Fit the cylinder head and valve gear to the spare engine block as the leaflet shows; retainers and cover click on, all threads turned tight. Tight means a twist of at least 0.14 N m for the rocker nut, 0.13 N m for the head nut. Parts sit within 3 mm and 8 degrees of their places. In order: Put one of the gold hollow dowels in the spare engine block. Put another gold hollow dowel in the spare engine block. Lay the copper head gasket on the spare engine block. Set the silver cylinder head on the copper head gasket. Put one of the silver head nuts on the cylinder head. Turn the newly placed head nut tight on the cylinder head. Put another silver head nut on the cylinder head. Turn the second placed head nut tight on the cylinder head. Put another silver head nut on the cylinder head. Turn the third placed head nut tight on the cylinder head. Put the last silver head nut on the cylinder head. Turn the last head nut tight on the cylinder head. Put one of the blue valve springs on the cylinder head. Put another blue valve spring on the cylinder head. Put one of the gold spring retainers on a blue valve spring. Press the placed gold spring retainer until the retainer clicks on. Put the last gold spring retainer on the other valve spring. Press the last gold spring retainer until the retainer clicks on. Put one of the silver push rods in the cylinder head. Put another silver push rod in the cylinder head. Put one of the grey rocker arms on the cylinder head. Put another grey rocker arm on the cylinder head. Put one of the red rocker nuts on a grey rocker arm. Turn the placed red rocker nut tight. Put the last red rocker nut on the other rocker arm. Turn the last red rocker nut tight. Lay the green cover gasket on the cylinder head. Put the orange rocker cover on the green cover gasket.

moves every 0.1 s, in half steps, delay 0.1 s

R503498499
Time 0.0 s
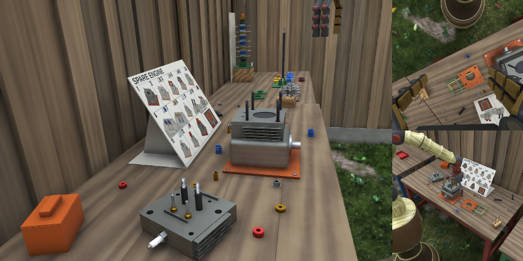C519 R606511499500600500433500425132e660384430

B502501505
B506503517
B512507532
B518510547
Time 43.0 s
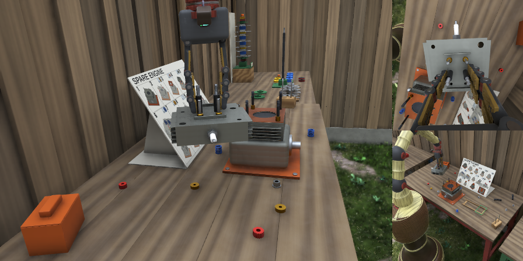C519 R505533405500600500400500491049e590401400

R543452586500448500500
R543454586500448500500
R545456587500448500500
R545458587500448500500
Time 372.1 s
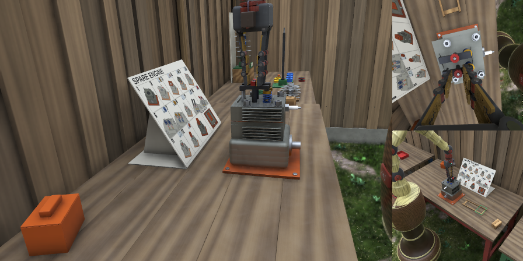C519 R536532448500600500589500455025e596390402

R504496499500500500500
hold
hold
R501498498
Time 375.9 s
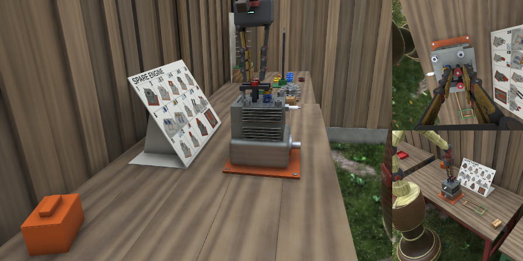C519 R536529448500600500406500535025e598389401

R503516499498412499484
R503512499498446499500
R503504499499482502500
R503498499
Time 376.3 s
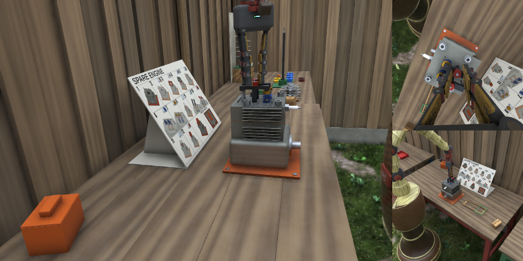C519 R536532449501600500403500477025e596390402

hold
hold
hold
hold
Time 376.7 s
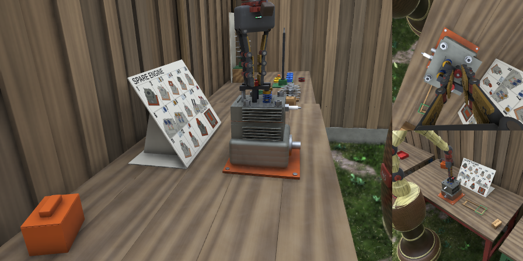C519 R537532449500600500403500477019e596390402

R499496497500506500500
R499496497500536500500
R499496497502570501500
R499496497502588501500
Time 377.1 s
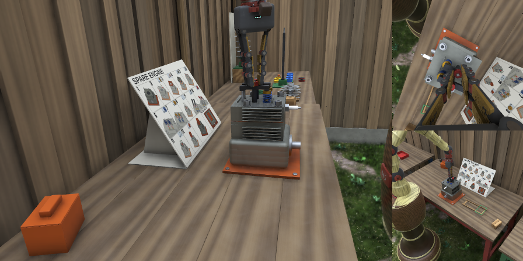C519 R537532449500600500401500487018e596390402

R501496498500592500500
R501496498500592500500
R501496498502586501500
R499496497502554501500
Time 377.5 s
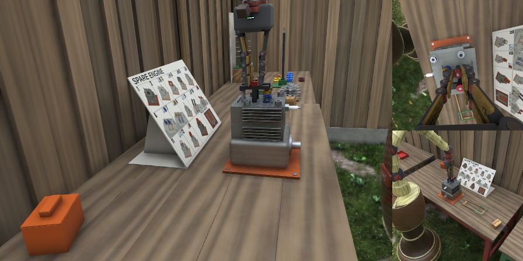C519 R537532449501600500413501550019e596390402

hold
R499496497499506502500
R501496498499502502500
hold
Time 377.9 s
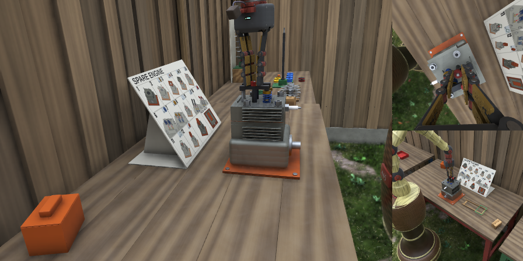C519 R537532448500600500427500569018e596390402

R501496498500500500510
R501496498500500500507
hold
hold
hold
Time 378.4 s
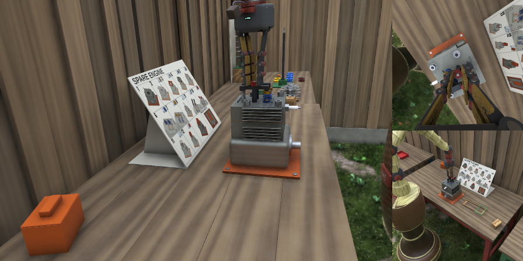C519 R536532448500600500428500569019e596390402

hold
hold
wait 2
R501486498
R502470501500500500540
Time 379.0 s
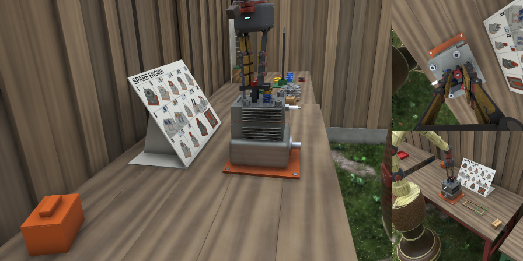C519 R536532448500600500428500569025e597390402

R504448512500496500540
R511436528500492500540
R524458564500490500540
R533494595500488500540
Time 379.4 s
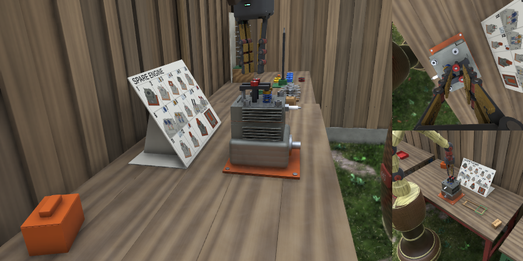C519 R537523451500600500426500567027e600387400

R536526611500486500540
R536542611500486500540
R536550605500486500540
R536554600502486501540
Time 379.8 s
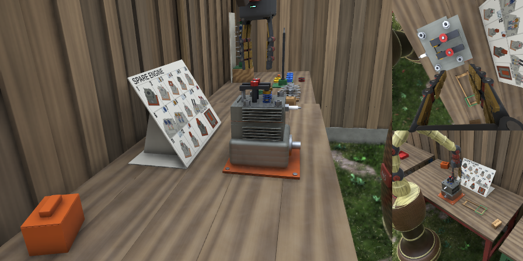C519 R545528476500600499419501558064e598394417

R536558598504486499540
R535560598504486499540
R533562597503486499536
R533564595502486501500
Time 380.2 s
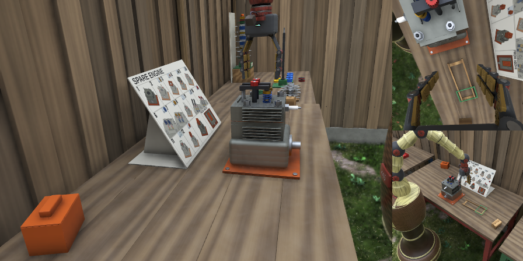C519 R551539495500600499414500551095e596402429

R533566595502486501500
R534566593504486501500
R533568591504486499500
R531572590503486499500
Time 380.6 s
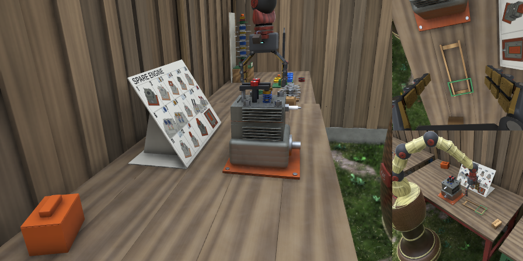C519 R558553517500600499409500541122e596416446

R530576588502486501500
R527580582504486501500
R524580568504488501500
R520574550504490499500
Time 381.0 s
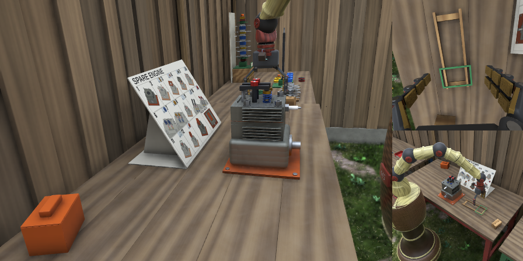C519 R564570536500600498405500532122e597434461

R511556529504492499500
R505540510504494501500
R502524501
R501512498
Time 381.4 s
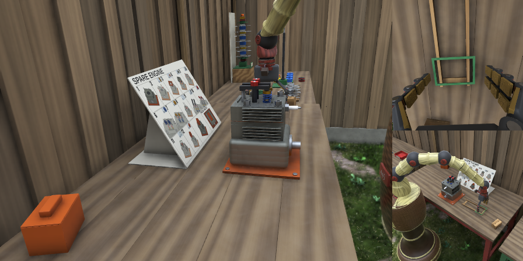C519 R567583544500600499403500526122e597447467

R501502498
R501500498
hold
hold
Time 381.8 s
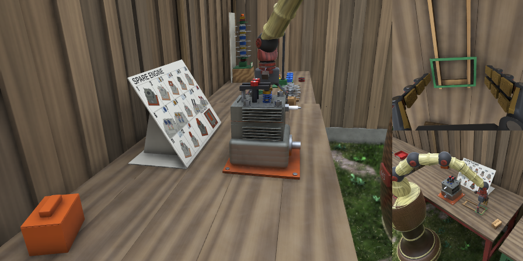C519 R567585544500600500403500526122e597449468

hold
hold
R501496496
R502494494
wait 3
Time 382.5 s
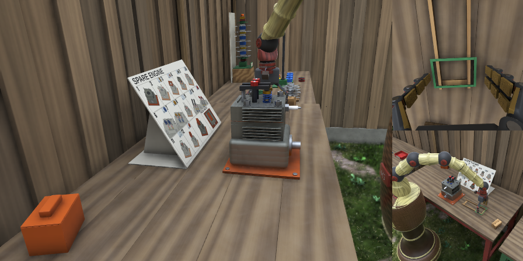C519 R567585544500600500403500526122e597448468

R507502498
R514506497
R514510497
R508508496
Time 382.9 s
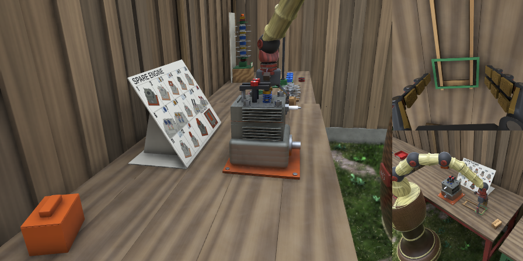C519 R568586543500600500403500526122e597449468

R503504497
hold
R501496498
R501496496500498500483
hold
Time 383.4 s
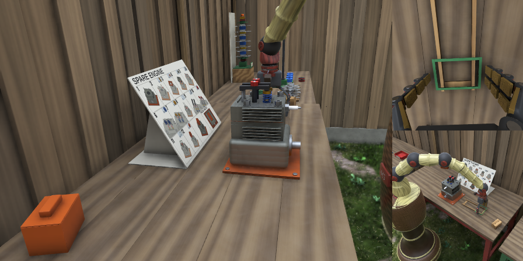C519 R569588543500600500403500526122e598450468

hold
hold
hold
hold
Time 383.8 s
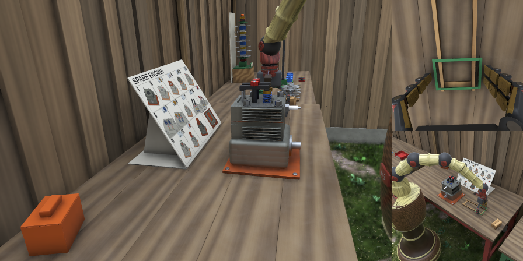C519 R569588543500600500403500525115e598450468

hold
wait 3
R501484498
R499466496
R497440486500502500500
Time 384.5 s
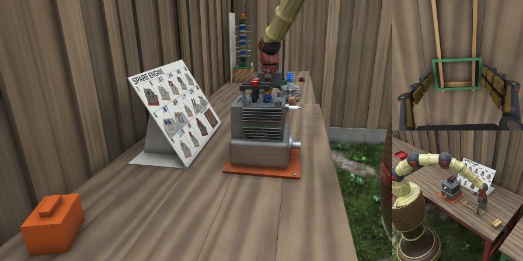C519 R569587543500600500403500525108e598449468

R492420469
R484404450
R477402428
R472408413498502499500
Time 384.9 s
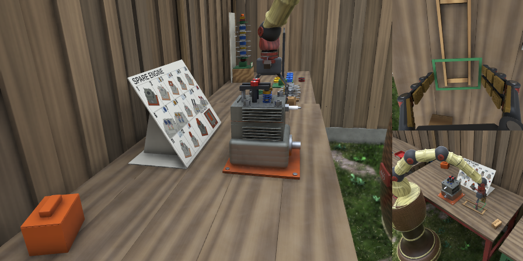C519 R566569536499600501403499526108e598430458

R470414408
R467422403498502499500
R467426398498502499500
R466430396498502499500
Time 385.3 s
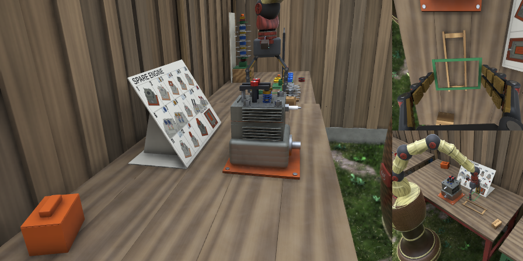C519 R560554518500600501404499527108e597416446

R466432396
R464436393
R464436393498502499500
R465440391
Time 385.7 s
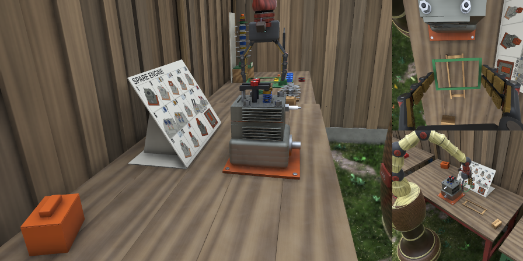C519 R553540496500600501404499528108e597402429

R464442389496502501500
R462448388496502501500
R462454388
R464472393498502499500
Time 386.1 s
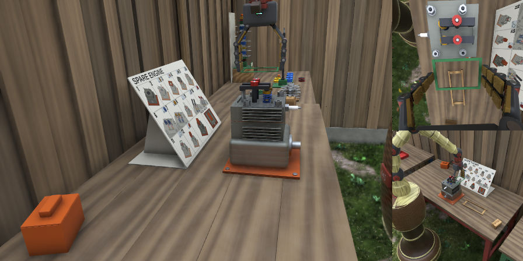C519 R544527470500600501404500529108e600390408

R470492406
R480514437
R490524469
R497524490
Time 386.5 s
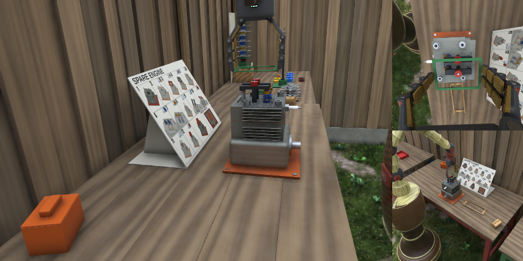C519 R539526454500600501405500530108e599389402

R501514498
R503504499
hold
hold
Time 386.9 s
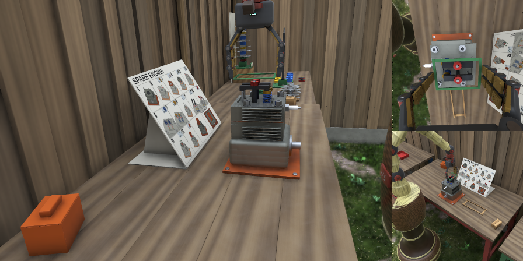C519 R538530453500600500405500530108e597390403

hold
hold
hold
R502498501
hold
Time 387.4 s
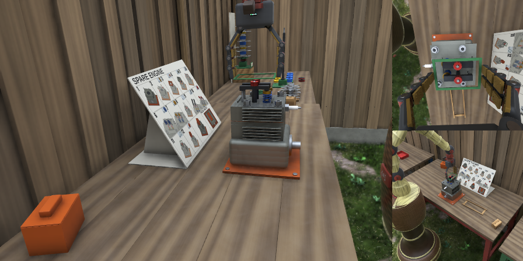C519 R538530453500600500405500530108e597390403

R502498501
hold
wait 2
R503504497
R503512497502502501500
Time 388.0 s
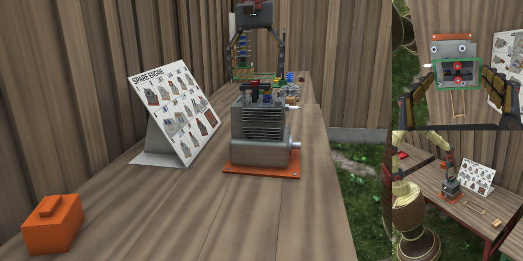C519 R538530453500600500405500530108e597390404

R503522499
R503528499
R503538499
R503544499
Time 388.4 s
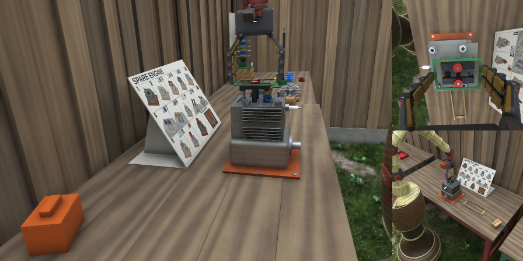C519 R538535453500600500405500531108e595392405

R503540499
R503528499
R503516499
R503510499
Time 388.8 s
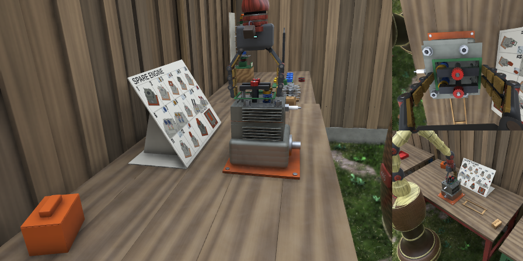C519 R538545453500600500405500531108e591396409

R501504498
hold
hold
R503496499500500500510
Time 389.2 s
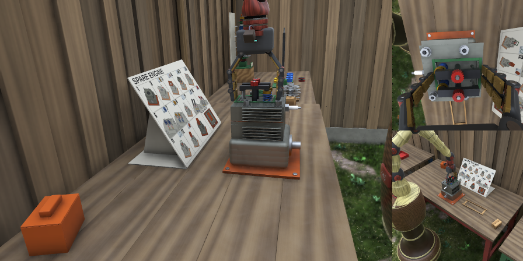C519 R538546453500600501405500531108e591397409

hold
hold
hold
hold
hold
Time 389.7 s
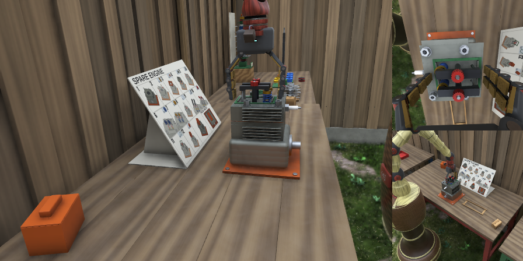C519 R538546453500600501405500531118e591397409

hold
hold
R501484498
R501468498
R501438498
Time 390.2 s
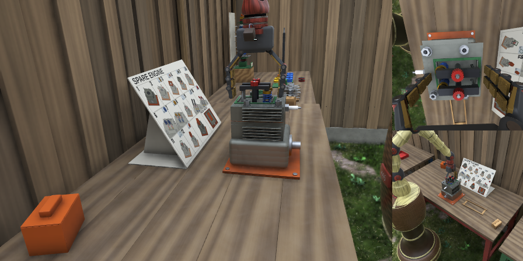C519 R538544453500600501405500531118e591396409

R503414499
R501390498500498500500
R494382494500498500460
R463402474500496500460
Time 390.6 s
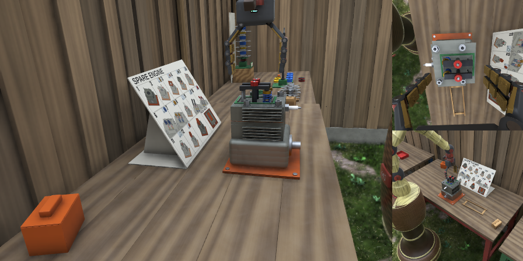C519 R538522453499600501405499530118e601387400

R429436451499492497460
R405476433499490497500
R396506428498490499500
R399522427497492501460
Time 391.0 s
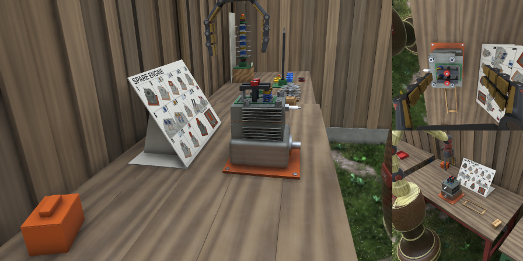C519 R519515440501600501403501524109e594387396

R401526428499492504460
R403530428499492504460
R403534428499490502460
R402538430499490502460
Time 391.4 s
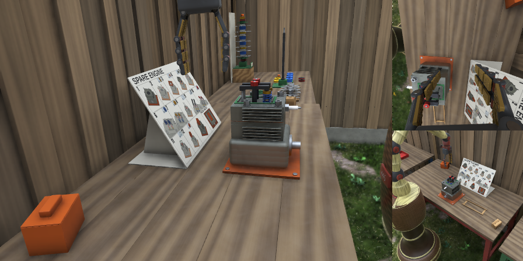C519 R501520427501600501402501519078e583392394

R401540432499492504461
R401540432499492504500
R404540431499492504500
R404540431499490502500
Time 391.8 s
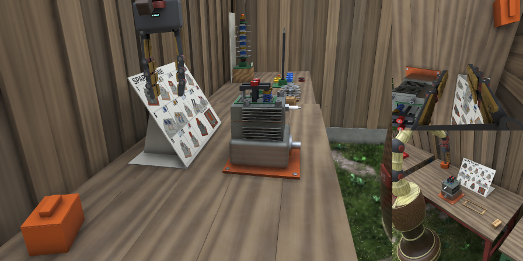C519 R479529412501600501401501512041e567402391

R403542433499490502500
R403542433499492504500
R405544433499492504500
R405544433499490504500
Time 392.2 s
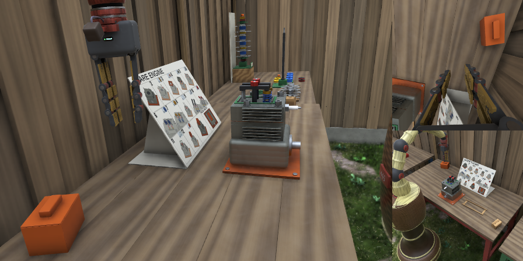C519 R458538397501600501400501506034e551415385

R405550433499490502500
R406554436499492502500
R410558437499492504500
R422560446499492504500
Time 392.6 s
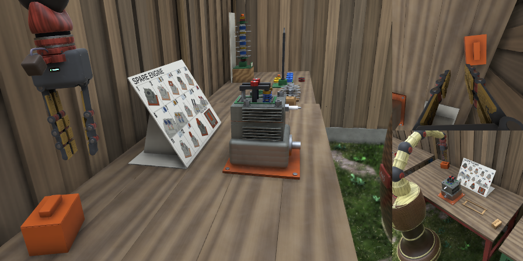C519 R437550382502600501400502499034e535435379

R437560456499492504500
R462554471499494504500
R483542488
R497524497
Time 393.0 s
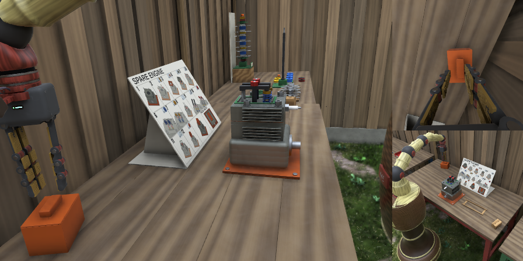C519 R424563374501600500400501494034e525460374

R502512501
R504504501
hold
hold
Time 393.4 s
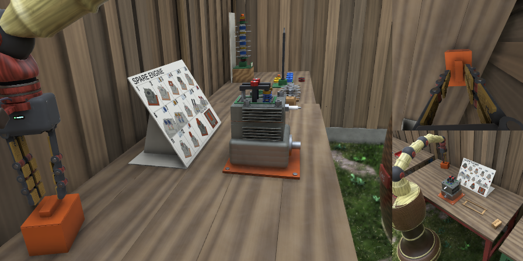C519 R424565373500600500400500494034e525461374

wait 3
R506496502
R508496503
R508494503
hold
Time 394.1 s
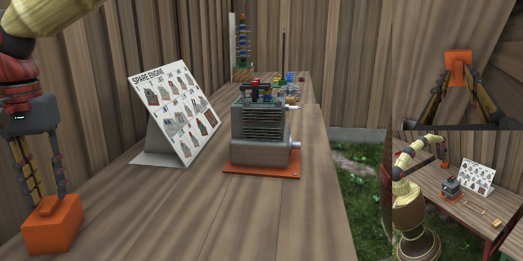C519 R425565374500600500400500494034e525460374

hold
hold
R501510503500498500500
R497522503
R499528502
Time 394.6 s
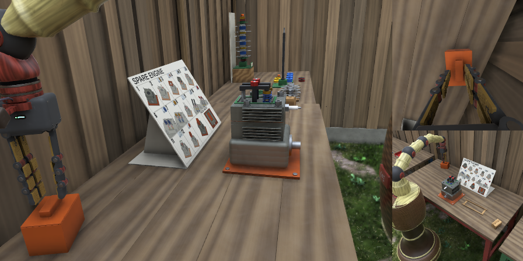C519 R424566374500600500400500494034e525461374

R499518502
R504508501
hold
hold
